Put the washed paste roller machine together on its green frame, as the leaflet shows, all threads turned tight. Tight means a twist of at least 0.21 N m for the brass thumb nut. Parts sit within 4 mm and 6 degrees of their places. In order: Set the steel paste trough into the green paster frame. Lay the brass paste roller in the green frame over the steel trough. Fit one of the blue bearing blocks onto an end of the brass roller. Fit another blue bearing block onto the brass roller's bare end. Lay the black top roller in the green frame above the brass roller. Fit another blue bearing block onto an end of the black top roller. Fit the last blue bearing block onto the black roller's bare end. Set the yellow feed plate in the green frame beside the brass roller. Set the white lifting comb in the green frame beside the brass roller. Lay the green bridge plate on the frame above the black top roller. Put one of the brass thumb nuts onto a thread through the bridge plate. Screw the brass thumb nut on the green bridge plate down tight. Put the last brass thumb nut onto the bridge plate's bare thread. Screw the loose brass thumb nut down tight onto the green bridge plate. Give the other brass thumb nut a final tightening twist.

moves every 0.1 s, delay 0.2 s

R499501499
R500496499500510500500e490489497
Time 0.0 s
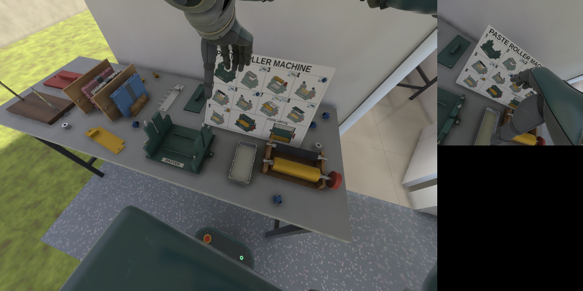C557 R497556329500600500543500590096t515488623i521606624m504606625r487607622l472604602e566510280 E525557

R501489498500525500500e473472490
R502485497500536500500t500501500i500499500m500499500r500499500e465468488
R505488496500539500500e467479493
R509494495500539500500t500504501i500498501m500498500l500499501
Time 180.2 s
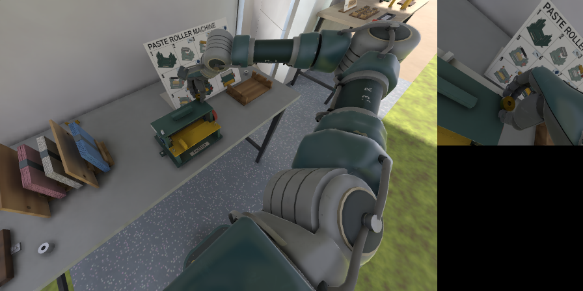C557 R477601369501600501436500576023t516527625i524564626m506565626r490540566l479539560e573545329 E461557

R500500499500505500500t501517495i499493498m500492497r500500497
R500500499500516500500i499492498r500500497l501501497
R499500500500529500500m499492497r500500497
R499501500500542499500t500514496i499493498r500500497l500500498
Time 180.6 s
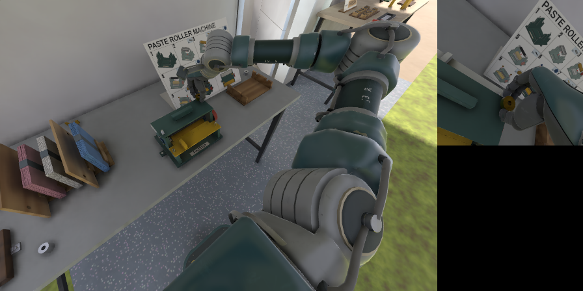C557 R478601369500600500440500580020t516529624i524564625m507564625r490540563l479539557e573545329 E461557

R500501500500550499500t500512497i499495499m499494498r500500497l500500498
R500500499500554500500t501514496m500493498l500500498e453481517
R500500499501555500500t502516495i499494498r500501497l500501498
R501501499501555499500t502515496l500501498
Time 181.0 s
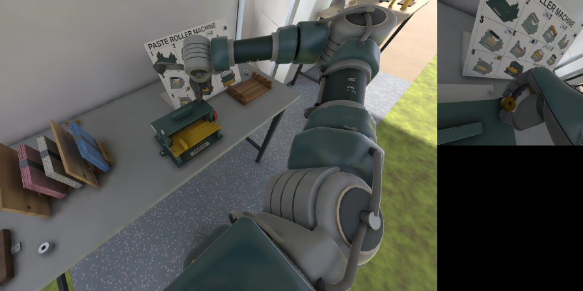C557 R477601370500600499498501600020t515529624i524563625m506564625r490540559l479540554e563541335 E461557

R501501499500555499500t501512497i499495499m500494498
R501500499500554499500t502514496i499495498m499493497r499501499l500501499e455497507
R501501499500554499500t501512497i499496499m499494498l500501499e458492503
R501501499501554499500r500501499
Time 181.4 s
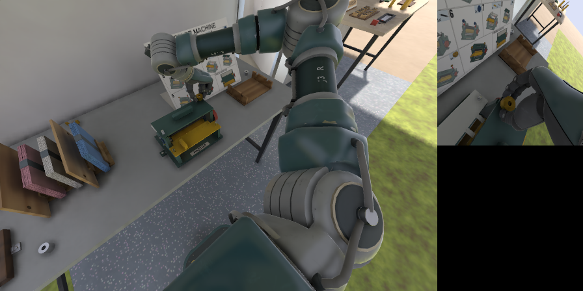C557 R478601370500600500570500571020t515529624i524563625m507564626r490541557l479541552e543536340 E461557

R501500499501554499500t501513497i499495499r500502499e468496500
R501501499500554500500t502515496i499494498m500493497e474499500
R500500498501554500500t502517495i499494498m500493497
R501501498501554500500
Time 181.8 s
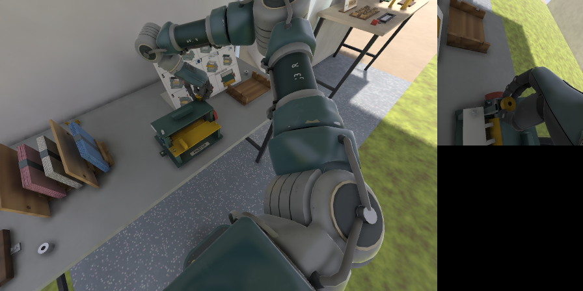C557 R478601370501600500600499501020t515529624i524563625m506564626r490543556l478542551e527535341 E461557

R500501498501554500500
R500500498501554500500e505509502
R500500498500554500500
R500500498500554500500t502512497i499496499m500494498
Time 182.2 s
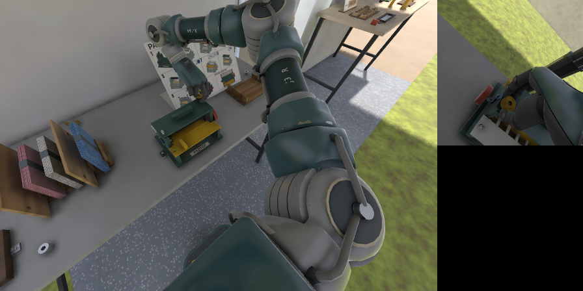C557 R478601370501600500571500429019t515529624i524563625m506564625r490543556l478542551e522538342 E461557

R500501498501554500500
R500500499501554500500
R500500499501555500500
R500500499501555500500t501511497
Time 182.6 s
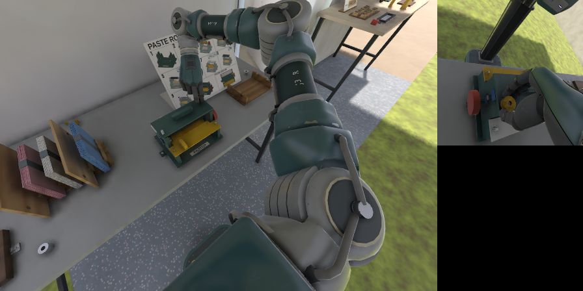C557 R478601369501600500509500400020t516529624i524563625m506564625r490543556l478542551e531541342 E461557

R500500499501554501500t501512496i499494498
R500500499501554501500t502514496i498493498m500492497
R500500499501554500500t502516496i498492498
R499500499501553500500
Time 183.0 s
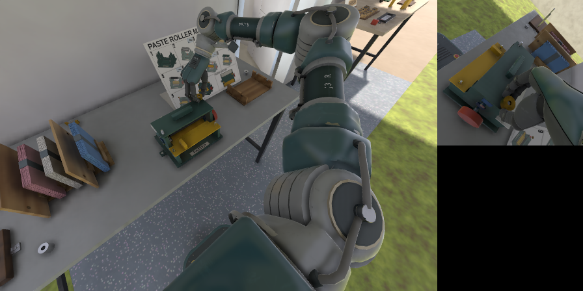C557 R478601370501600500428500430020t516529624i524563625m506564626r490543556l478542551e551542339 E461557

R499500499501549500500t501514496m499492497
R499500499501541501500t500511497i499495498m499494498
R499500499501530501500t500507498i499497499m500496499e516505491
R499500500500516500500t500502500i500499500m501499500
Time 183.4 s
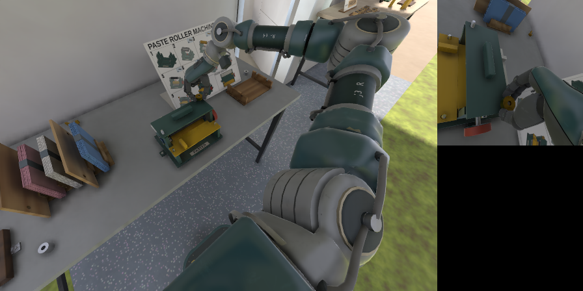C557 R478601369501600500400501496020t516529625i523563626m506564625r490543556l478542551e569543332 E461557

R499501500500502500500t501500500i500501500m501501500
R500501499500486500500t500499500i500501500m500502500
R500501499500472500500i500502500m500503500
R500501499500458499500t500498500i500502500m500503500e476506515
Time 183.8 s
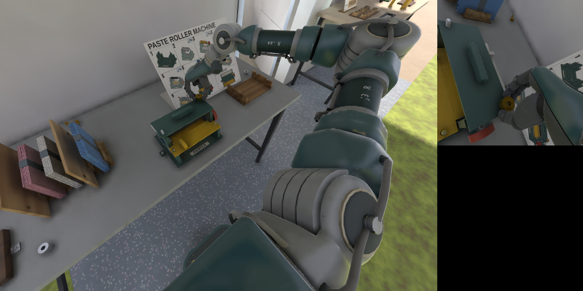C557 R477601370500600500401500513023t517527625i524564626m507565626r490543556l478542551e573544329 E461557

R500501499500449499500t500496500i500505500m500504500r500499502l500499501
R500502499499445500500t499497500i500505500r500497503l501497503
R499500499499443501500i500502500r500499505l501498505
R499500498499442500500r500499503e444496517
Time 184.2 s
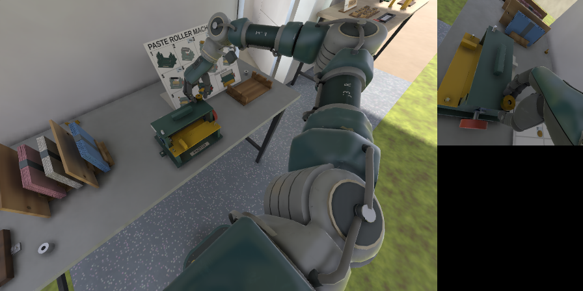C557 R478601370501600500412501452030t516524625i524569626m507569626r490542557l478541552e564546335 E461557

R500500498500443500500r500500502l500500502
R500500499500443499500m499500500r500500502l500500502
R500501499500443499500r500500502e451495505
R499500499500442499500r500500502l500500502
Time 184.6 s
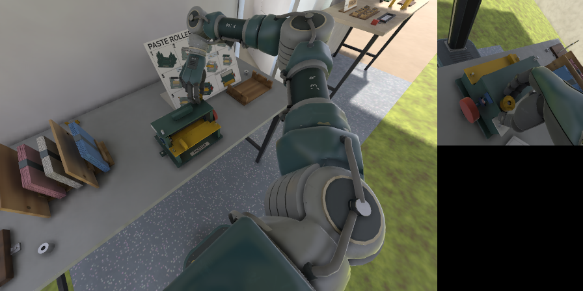C557 R478601369499600500476500403032t516523625i524570626m507570626r490541561l478539556e543545342 E461557

R501499499501442499500r500500502e470491499
R501500499501443499500r500500502l501500502e477484497
R501500499500443499500r500500502
R500499499500443499500e495483496
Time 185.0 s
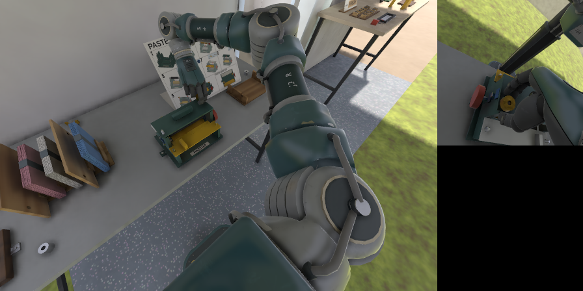C557 R478601369500600500556500417032t516523625i524570626m506570626r490541564l478539558e526543343 E461557

R500500499500443500500r500499501
R500500499500443500500
R500500499500443500500
R499500499500443500500e526488496
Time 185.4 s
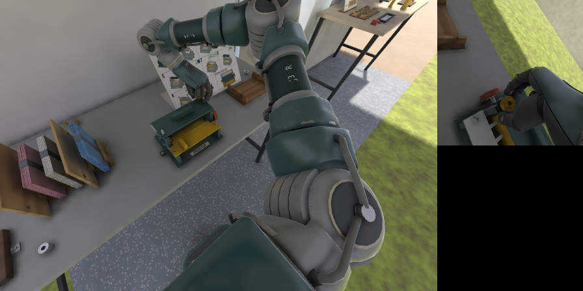C557 R478601369500600500599500486032t516523625i524570626m506570626r490540566l479539559e524536341 E461557

R499500499500443500500
R500500498499443500500
R500500498499443500500
R500500498500443501500
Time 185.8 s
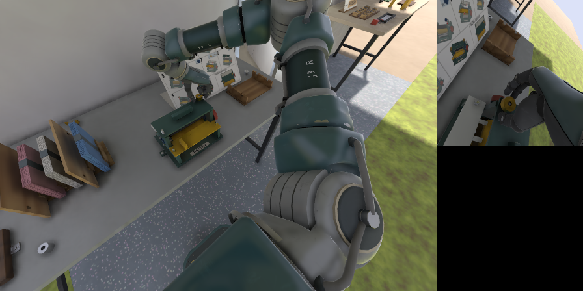C557 R478601370501600500583499556032t516523625i524570626m506570626r490540566l479539559e534532340 E461557

R500500498500444501500
R500500498500444500500e554524486
R500500499500446500500t499505500i500496500m500496500
R501500500500455501500t499507500i500494500m500494500
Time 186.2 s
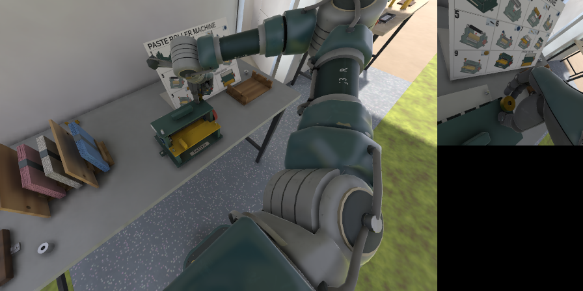C557 R477601369501600500505500600032t516523625i524570626m506570626r490540566l479539559e555535336 E461557

R500500500500466501500i500494500m500494500
R500500500500482501500t500506500i500494500m500494500
Rt500501499i500494499m500500499
Rt500505499i500498500m500498499
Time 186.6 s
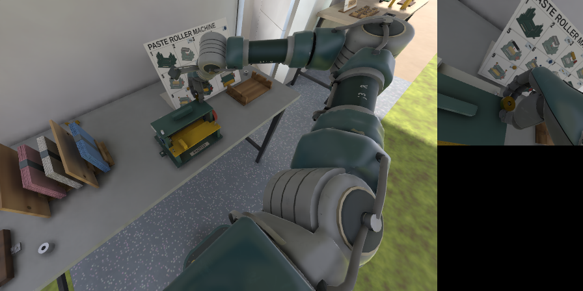C557 R477601369501600500448500585022t515528625i524564626m506565626r490540566l479539559e571544331 E461557

R500501499500500500500t500511497i499496499m500495498r500500499l500500499
Rt500517496i499494498m500492498r500500497l500500497
Rt500515496m500493498
R500501499500503500500r500500497l501500497
R500501499500514500500r500500497
